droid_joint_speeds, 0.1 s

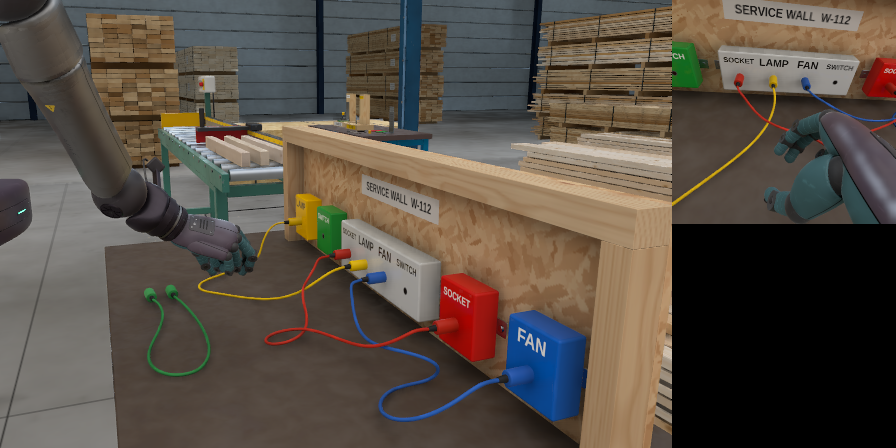R joints 40 63 47 131 -2 -39 -14, 463 145 102, 11 52 -84, 99 -3 11, 36, tips 14 21 124, 24 72 125, 6 72 125, -10 41 65, -21 39 59. Torso joints 766. Base. Camera 602 -849 412, 5 97 -23, 100 -5 0

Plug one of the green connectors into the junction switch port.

[-0.09, 0.29, -0.09, 0.10, -0.59, 0.08, -0.21, 0.63, 0.000, 0.000, 0.000, 0.000, 0.000, 0.000, 0.000, 0.000, 0.000, 0.000, 0.000, 0.000, 0.000, 0.000, 0.000, 0.000, 0.000, 0.000, 0.00]
